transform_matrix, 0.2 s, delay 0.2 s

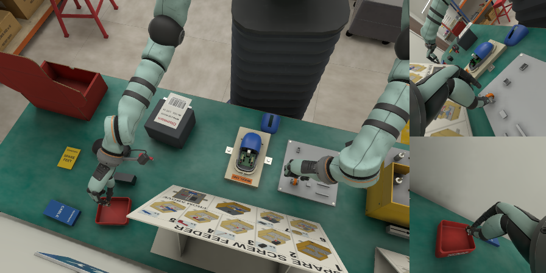R 588 -464 77, 34 -6 -94, 79 -52 32, 0, tips 13 32 105, 13 48 105, 5 37 55. L 477 41 56, 0 1 -100, 21 98 0, 14, tips 13 -21 104, 13 -58 105, 5 -37 63. Base. Camera 760 -132 821, -45 -10 -89, -10 99 -7
right matrix: 0.508 0.793 0.335 0.588 0.852 -0.519 -0.064 -0.464 0.123 0.318 -0.940 0.077; gripper: 0.000; thumb: 0.013 0.032 0.105; index: 0.013 0.048 0.105; middle: 0.005 0.037 0.055
left matrix: -0.977 0.212 -0.001 0.477 0.212 0.977 0.005 0.041 0.002 0.005 -1.000 0.056; gripper: 0.014; thumb: 0.013 -0.021 0.104; index: 0.013 -0.058 0.105; middle: 0.005 -0.037 0.063
base: 0.000 0.000 0.000

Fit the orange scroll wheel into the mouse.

right matrix: 0.514 0.789 0.336 0.589 0.849 -0.523 -0.071 -0.462 0.120 0.322 -0.939 0.073; thumb: 0.014 0.039 0.103; index: 0.014 0.041 0.103
left middle: 0.005 -0.036 0.063
